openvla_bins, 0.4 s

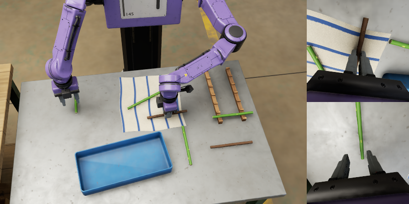R -340 -6 1381, -1 55 83, 97 -20 14, 46. L 58 48 1396, -1 55 84, 20 82 -54, 11. Base. Camera 1209, 1 -55 -84

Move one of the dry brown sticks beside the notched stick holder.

131 109 158 127 134 137 125 141 113 95 128 128 128 0 128 128 128
